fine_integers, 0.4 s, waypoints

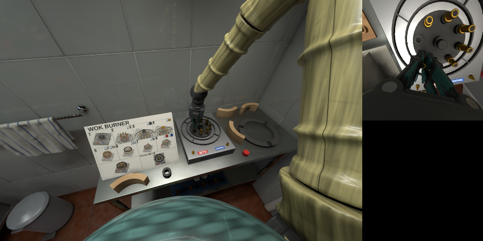R 640 -183 139, 0 0 -100, -42 -91 0, 8. Base. Camera 131 -13 679, 72 -11 -69, -16 -99 0
63979,-18250,13924,30685,-6679,-21,769,0,0,0

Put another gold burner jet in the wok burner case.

64096,-18223,12686,30680,-6678,-24,0,-2,0,-4
